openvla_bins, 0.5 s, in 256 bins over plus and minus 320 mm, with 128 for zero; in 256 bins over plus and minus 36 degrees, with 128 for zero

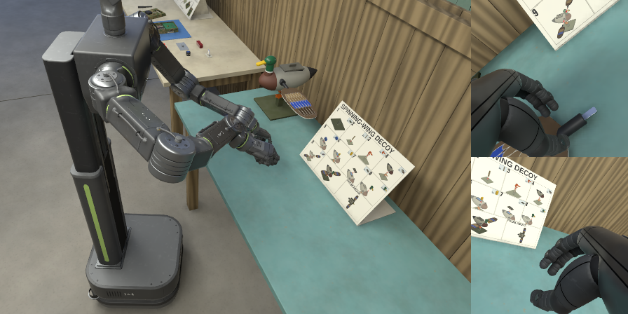R 103 14 1227, 18 61 77, 98 -1 -21, 26, tips 13 20 105, 20 58 105, 6 58 106, -9 34 55, -18 33 49. L 115 -35 1601, -5 79 61, -90 23 -38, 30, tips 13 -18 105, 20 -60 105, 5 -61 105, -8 -34 55, -18 -33 50. Base. Camera 1888, 8 -74 -67

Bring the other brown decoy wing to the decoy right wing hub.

128 128 128 128 128 128 83 128 128 128 128 128 128 128 128 128 128 128 128 128 128 128 128 136 134 127 127 129 95 128 128 128 128 128 128 128 128 128 128 128 128 128 128 128 128 128 128
